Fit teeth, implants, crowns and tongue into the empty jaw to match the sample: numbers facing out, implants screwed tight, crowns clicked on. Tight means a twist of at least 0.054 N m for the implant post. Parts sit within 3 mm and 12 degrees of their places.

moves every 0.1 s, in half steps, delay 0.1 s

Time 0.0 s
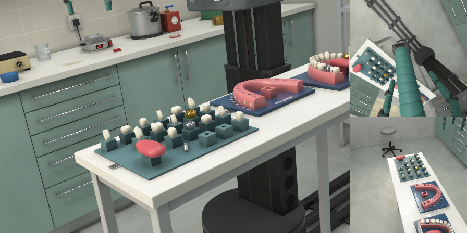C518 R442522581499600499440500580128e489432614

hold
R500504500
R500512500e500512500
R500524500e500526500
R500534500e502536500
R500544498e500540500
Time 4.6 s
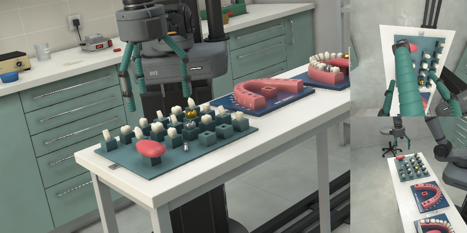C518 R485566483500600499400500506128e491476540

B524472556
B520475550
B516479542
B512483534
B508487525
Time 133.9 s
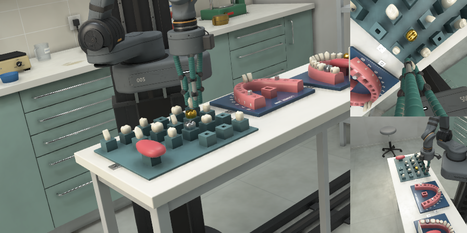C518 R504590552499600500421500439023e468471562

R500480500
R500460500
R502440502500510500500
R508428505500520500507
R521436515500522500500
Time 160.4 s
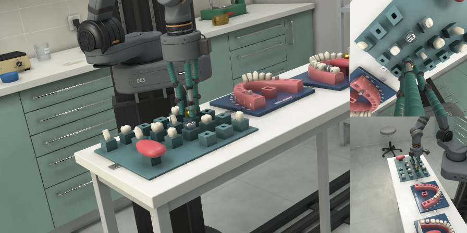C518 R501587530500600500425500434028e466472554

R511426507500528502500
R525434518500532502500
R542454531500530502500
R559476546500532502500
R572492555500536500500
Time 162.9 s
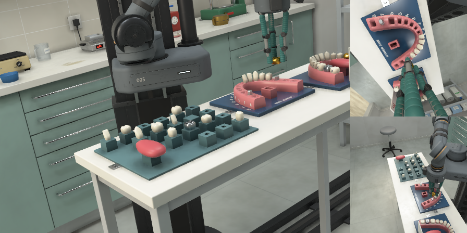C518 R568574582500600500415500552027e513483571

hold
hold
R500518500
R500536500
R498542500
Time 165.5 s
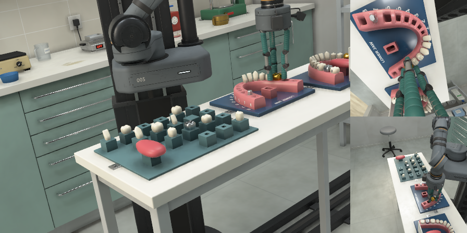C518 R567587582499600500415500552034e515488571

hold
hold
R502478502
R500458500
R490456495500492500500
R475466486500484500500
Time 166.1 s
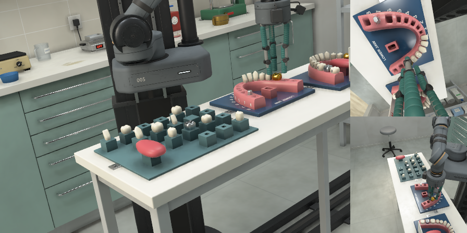C518 R566580582500600500413500550034e513485571

R452478473500474500500
R433488464502468500500
R421494461502464502500
R419498459500462502500
R421500459500462502500
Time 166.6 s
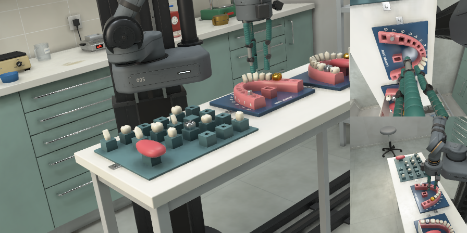C518 R551577574500600500403500526034e500479567

R421500459500462502500
R421500457500462502500
R421500459500462502500
R421498459500464502500
R421498459500464502500
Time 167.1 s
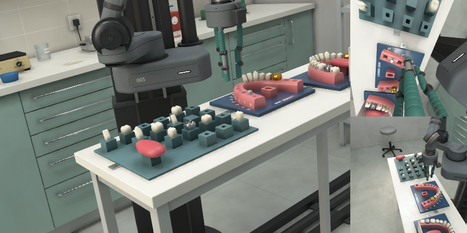C518 R529577562500600500401500489034e481472564

R421500459500462502500
R421500459500462502500
R421500459500464502500
R421502459500464502500
R421504459500462502500
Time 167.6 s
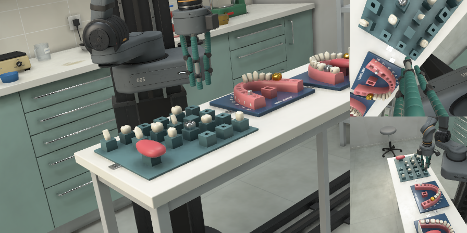C518 R507577551500600500410501456034e463468563

R425506461500464502500
R440508468500470502500
R456512477498478502500
R479516489498488502500
R494516496
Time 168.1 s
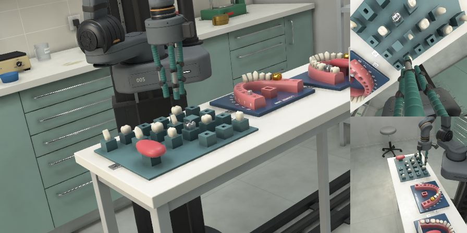C518 R491580542500600500426500433034e452468565

R500512498e508506501
R502506500e504508504
R498502502
hold
hold
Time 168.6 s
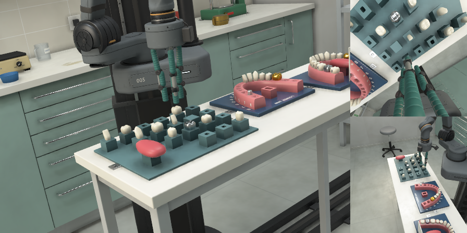C518 R491582542499600500426500432034e453469565

hold
hold
R502520500
R502536500
R502536502
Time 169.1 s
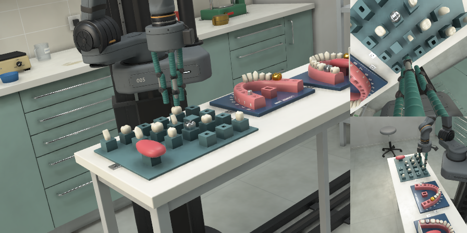C518 R491585542499600500426500433034e455469564

R500524502e514510497
R500512500e504508504
hold
R500500500
hold
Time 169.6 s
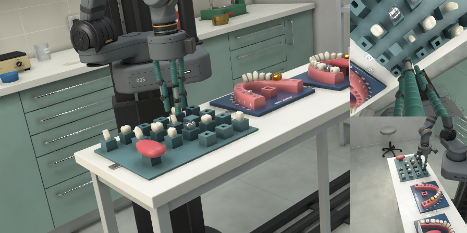C518 R491589542499600500426499433034e459471563

R500500500500500500489
hold
hold
hold
hold
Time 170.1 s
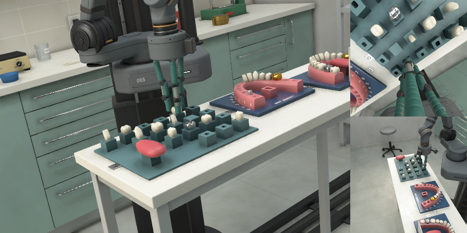C518 R491589542499600500426499433025e458471563

hold
R500498500
R500480500
R500458500500502500500
R504438502500512500500
R510428503500524500500
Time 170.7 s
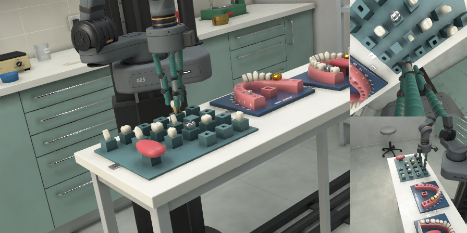C518 R491583542500600500425500434025e455470564

R525436508500530500500
R541452517500530502500
R562472526500530502500
R578488533500534500500
R583498534500534500500
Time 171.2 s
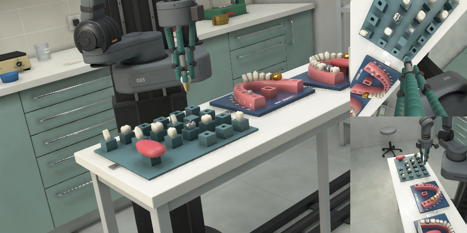C518 R502569547500600500410500457025e453468567

R585500536500534500500
R585502536500536500500
R583502536500536498500
R583500536500534498500
R583500534500534498500
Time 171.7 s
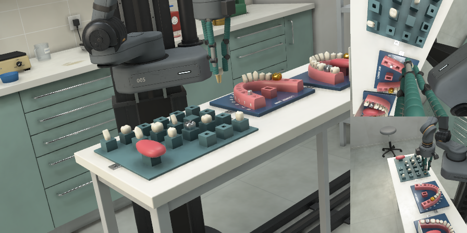C518 R525569557499600500401499489025e471471564

R585502534500536498500
R583502534500534498500
R585500536500534498500e567530509
R585500536500534498500
R583502536500536498500
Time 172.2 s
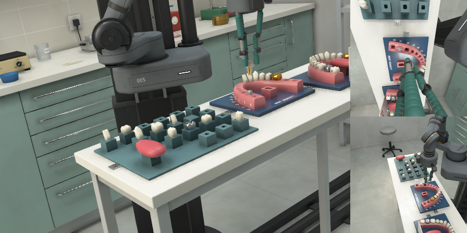C518 R548569567498600500403498522025e491477565

R585504534498536498500
R580506533498532498500
R574506533500530496500
R560510526500526496500
R541512517500518498500
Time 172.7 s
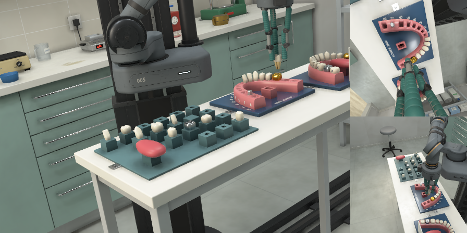C518 R569571576499600500414499551025e511486568

R521514509500510498500
R506514502
R498512500
hold
R500504500
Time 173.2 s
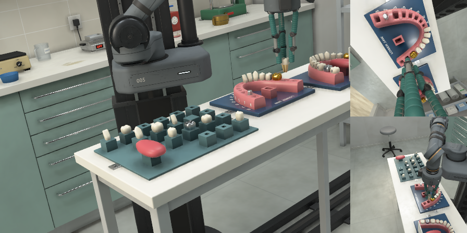C518 R573574578499600500418499557025e517489569

hold
hold
hold
R500520498
R500542498
R500544500
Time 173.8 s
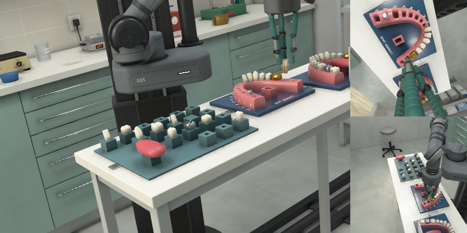C518 R573576578500600500418500557025e517490569

R500534500
R498528500
R498526500
R500516500
hold
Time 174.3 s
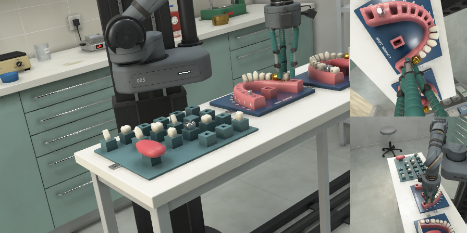C518 R573586578500600500418500557025e518494570

hold
R498502500500500500505
hold
hold
hold
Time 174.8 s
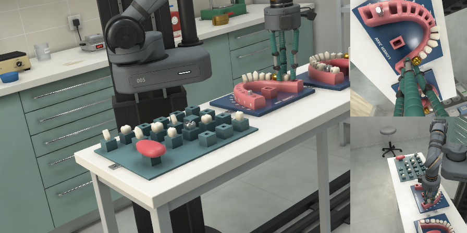C518 R573587578500600500418500557030e518494570

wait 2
R502480500
R500462498500498500500
R493458492500492500500
R483466483500484502500
R466478466500476502500
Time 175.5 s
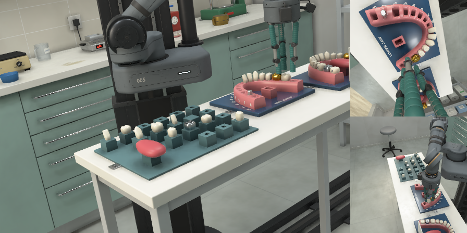C518 R572579577500600500415500553030e515490568

R449488451500468500500
R440494446500464500500
R440496446500464502500
R442500446500464502500
R442500444500464502500
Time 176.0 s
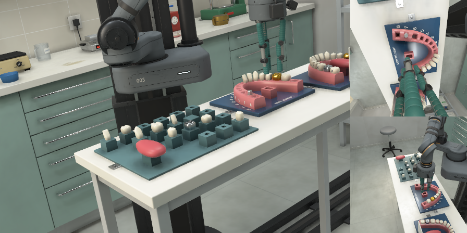C518 R558577563500600500403500525030e501483562

R440500444500464502500
R440500444502466500500
R440500444502464500500
R440498444500464502500
R442498444500464502500
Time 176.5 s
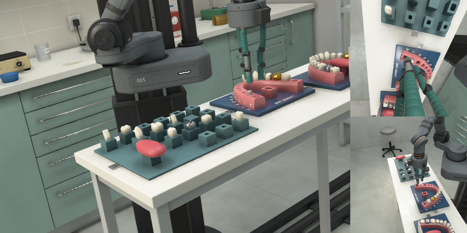C518 R543577549500600501400500494030e490479558

R442500444500464502500
R440502444500464500500
R440500444500464500500
R440500446500464502500
R442502446500464502500
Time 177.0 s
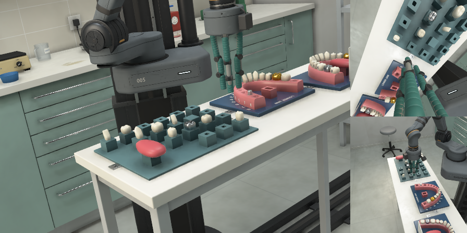C518 R527577534500600501408501461030e479476554

R442504446500464500500
R444506448500466500500
R455508457498472502500
R468512468498478502500
R483516483500488500500
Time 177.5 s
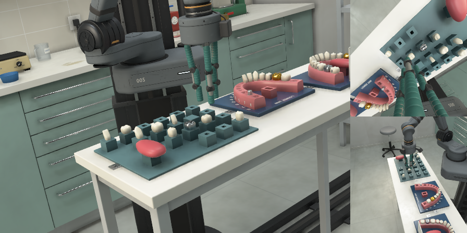C518 R511579519500600500426500432030e471475549

R496516494500496500500
R500512500e502510502
hold
R498502502
hold
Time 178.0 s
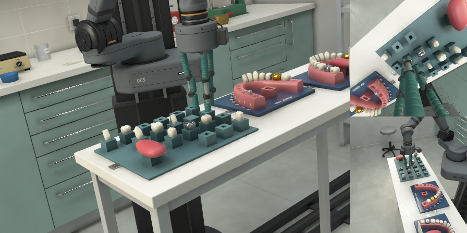C518 R510581518500600500429500430030e471477549

hold
hold
R500500500
hold
R502504500
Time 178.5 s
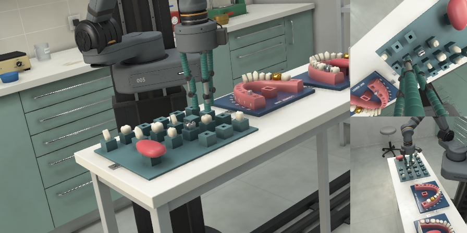C518 R510582518500600500429500430030e471477549

R500518500
R500534500
R500534500
R500526500
hold
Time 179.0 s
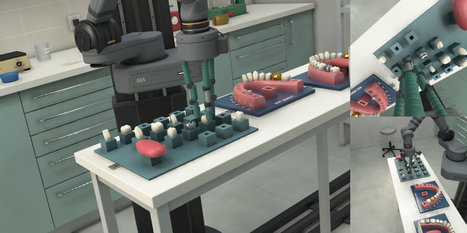C518 R510587517500600500429500430030e473479547

R500502500
R500500500
hold
R500500500500500500490
hold
hold
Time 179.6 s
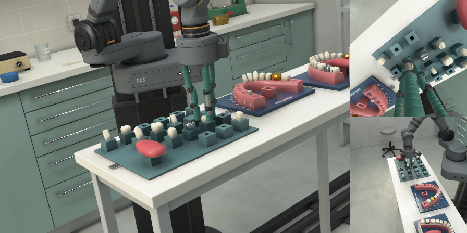C518 R510589518500600500429500430030e474480546

hold
hold
hold
R500496500
R500480500
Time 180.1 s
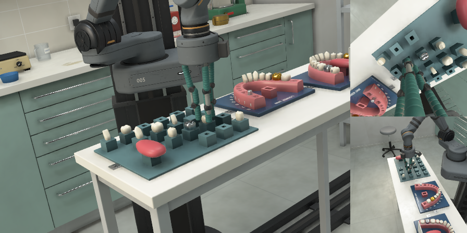C518 R510589518500600500429500430023e473480547

R500458500500502500500
R504438502500514500500
R508428505500526502500
R521436517500530502500
R536454530500530502500
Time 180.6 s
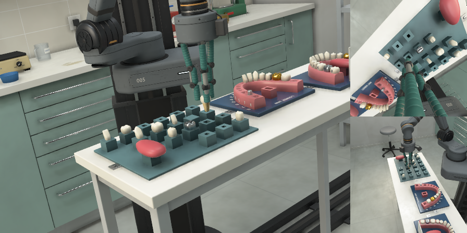C518 R512573519500600500419500442023e469474551

R553474542500532502500
R566490552500534500500
R570498555500536500500
R570500555500536500500
R570500555500536500500
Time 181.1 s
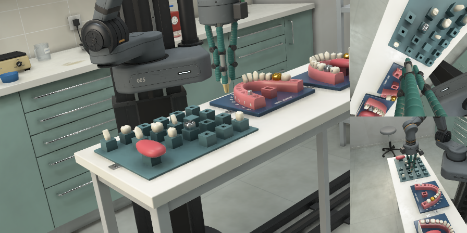C518 R529569533499600500404499471023e479475554

R570500555500534498500
R568500556500534498500
R568500556500536498500
R568502556500536498500e549524517
R568502556500536500500e555524516
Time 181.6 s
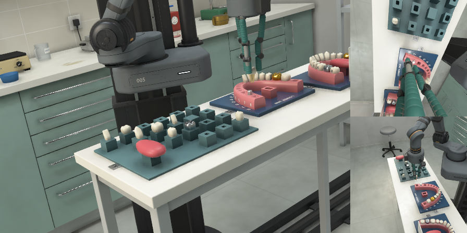C518 R548570548499600500400499504023e493479557

R568500556500536498500e555520516
R570500555498536498500
R570502555498534498500
R570502555500534498500
R568504554500534498500
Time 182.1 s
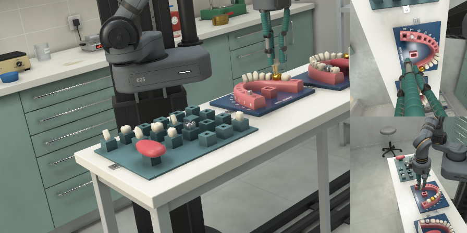C518 R567570564499600500407499537023e510485562

R564508550500534498500
R551510541500526498500
R534512528500518498500
R517516515500510498500
R504516504
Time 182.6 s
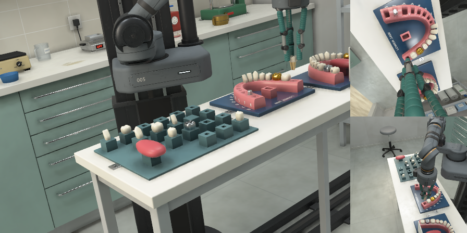C518 R578572573499600500417500556023e520490567

R498510500
R500506498
hold
R500502500
hold
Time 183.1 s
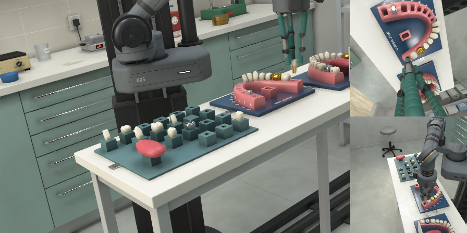C518 R578575573500600500417500556023e521491567

hold
hold
R500520500
R500540500
R498544500
R500534500
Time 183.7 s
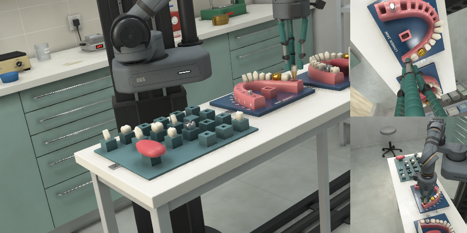C518 R578580573500600500417500556023e521493567

R500528502
R500526500
R498516498
hold
R498500500
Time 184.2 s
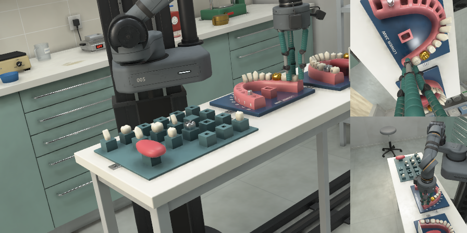C518 R578586573500600500417500556023e522496567

hold
R498500500500500502510
R498500500500500502506
hold
hold
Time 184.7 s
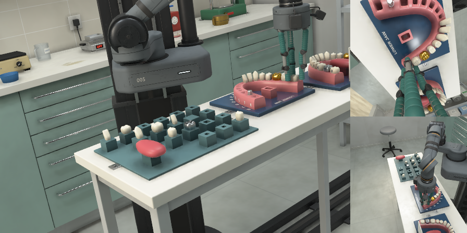C518 R578587573500600500417500556030e522496567

hold
hold
R502480500
R500460498
R489458493500488500500
R475466486500474500500
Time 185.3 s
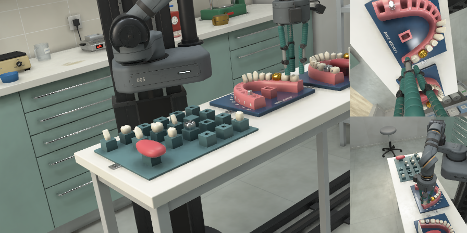C518 R577580573500600500415500553030e521493567

R452478473500462500500
R433488462500452500500
R425494455502446502500
R423498455502446502497
R425500457500446502500
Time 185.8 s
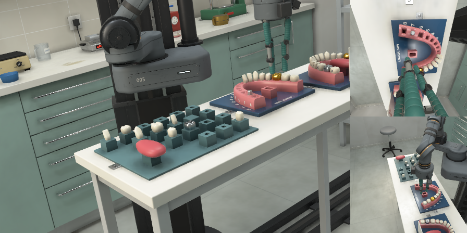C518 R562577564500600500401500516030e508486563

R423500457500446502500
R423498455502446502500
R425500455502446502500
R425500455500446502500e439484492
R425500457500446502500
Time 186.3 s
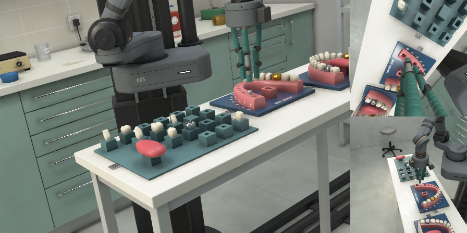C518 R541577552500600500406500465027e490478559

R423498457500444502500
R423500455500444502500
R425500455500446502500
R425498455500446502500
R425500457502446502500
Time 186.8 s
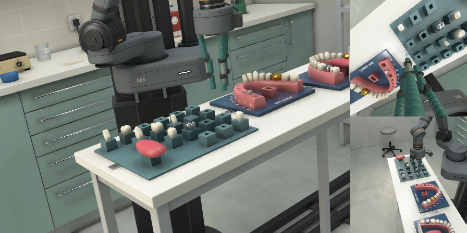C518 R521577539500600500436500423027e474474558

R425500457502444502497
R425500457500444500500
R425502455500444500500
R423504457500446502500
R429506459500448502500
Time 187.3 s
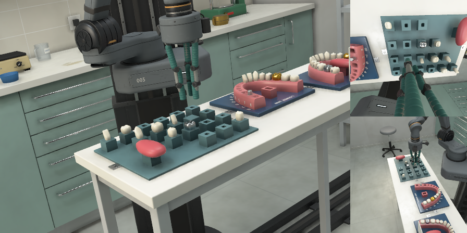C518 R500577527500600501483501401024e461471557

R444510466500456502500
R460514477498468502500
R479516489498482500500
R496516496
R500512500
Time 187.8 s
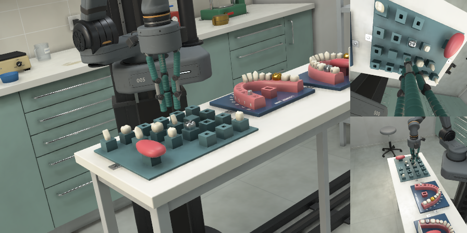C518 R488581520500600500513500401024e457472555

R500506500
R500502500
R500502500
hold
hold
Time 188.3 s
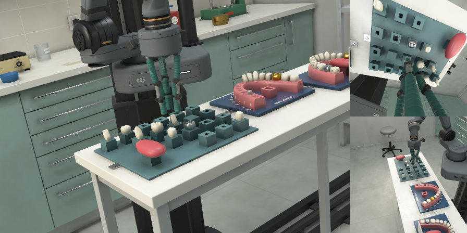C518 R488582520500600500513500401024e457472555

hold
R500520500
R500538498
R500538498
R500528500
R500514502500500500500
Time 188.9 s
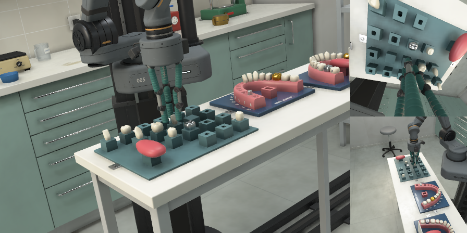C518 R488588520500600500513500401024e460474552

hold
hold
hold
R498500500500500500493
hold
R500500500
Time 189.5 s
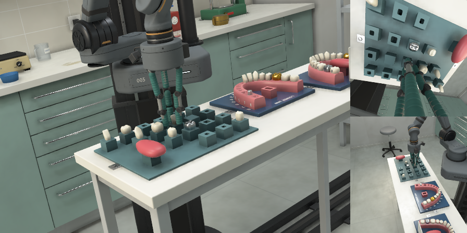C518 R488590520500600500513500401023e461474551

hold
R500488500500500500495
R500466500
R502444502
R506428506500498500500
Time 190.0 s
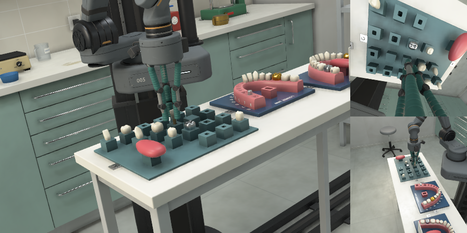C518 R488583520500600500513500401017e458472554

R515430515500496502500
R528444530500496502500
R542466551502496502500
R557484568502496500500
R565496578500494500500
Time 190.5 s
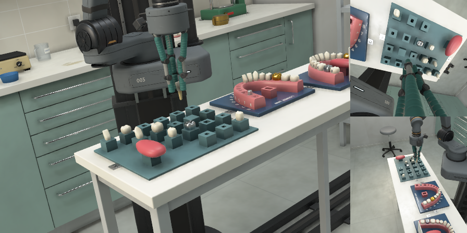C518 R498570531500600499517500401018e455469562

R568500582
R568500584502496500500e533504510
R568500586504494500500
R568502586504494498500
R570502581502496498500
